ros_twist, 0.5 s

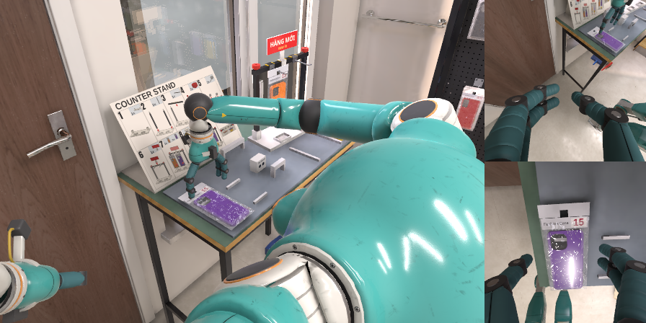R 538 -127 91, 0 0 -100, 1 -100 0, 101, tips 0 -60 146, 12 59 147, -12 58 147. L 383 333 245, 48 -47 -74, -70 -71 0, 18, tips 0 18 145, 12 -17 147, -12 -16 147. Base. Camera -94 421 713, 56 -62 -55, -76 -65 -3

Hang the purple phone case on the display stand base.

right_twist: {linear: {x: 0.000, y: -0.002, z: -0.083}, angular: {x: -0.01, y: -0.01, z: 0.00}}
right_gripper: {position: 0.101}
right_thumb: {thumb_x: 0.000, thumb_y: 0.000, thumb_z: 0.000}
right_index: {index_x: 0.000, index_y: 0.000, index_z: 0.000}
right_middle: {middle_x: 0.000, middle_y: 0.000, middle_z: 0.000}
left_twist: {linear: {x: 0.000, y: 0.000, z: 0.000}, angular: {x: 0.00, y: 0.00, z: 0.00}}
left_gripper: {position: 0.017}
left_thumb: {thumb_x: 0.000, thumb_y: 0.000, thumb_z: 0.000}
left_index: {index_x: 0.000, index_y: 0.000, index_z: 0.000}
left_middle: {middle_x: 0.000, middle_y: 0.000, middle_z: 0.000}
cmd_vel: {linear: {x: 0.000, y: 0.000}, angular: {z: 0.000}}
